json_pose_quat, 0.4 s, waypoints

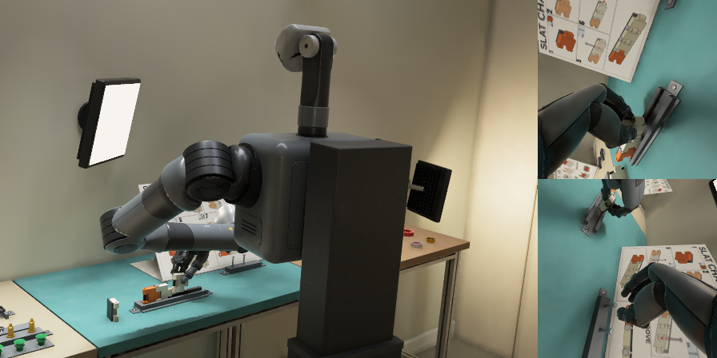R 621 -154 923, 36 -9 -93, 22 97 -1, 20, tips 17 29 123, 25 65 124, 6 65 124, -13 40 67. L 486 81 904, -9 55 -83, -100 -7 6, 13, tips 17 -31 123, 25 -61 125, 6 -59 125, -14 -43 56. Camera -1004 782 1504, 82 -53 -19, -53 -84 6
{"right": {"position": [0.621, -0.154, 0.923], "rotation": [0.185, 0.110, 0.976, -0.024], "gripper": 0.020, "thumb": [0.017, 0.029, 0.123], "index": [0.025, 0.065, 0.124], "middle": [0.006, 0.065, 0.124], "ring": [-0.013, 0.040, 0.067]}, "left": {"position": [0.486, 0.081, 0.904], "rotation": [0.177, -0.695, 0.658, 0.231], "gripper": 0.013, "thumb": [0.017, -0.031, 0.123], "index": [0.025, -0.061, 0.125], "middle": [0.006, -0.059, 0.125], "ring": [-0.014, -0.043, 0.056]}}

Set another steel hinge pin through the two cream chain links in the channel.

{"right": {"position": [0.620, -0.155, 0.899], "gripper": 0.013, "thumb": [0.016, 0.032, 0.123], "index": [0.025, 0.061, 0.124], "middle": [0.006, 0.060, 0.124], "ring": [-0.013, 0.040, 0.066]}, "left": {"position": [0.484, 0.084, 0.885], "rotation": [0.167, -0.696, 0.661, 0.226], "gripper": 0.000, "thumb": [0.018, -0.040, 0.121], "index": [0.025, -0.057, 0.123], "middle": [0.006, -0.054, 0.123], "ring": [-0.013, -0.042, 0.057]}}
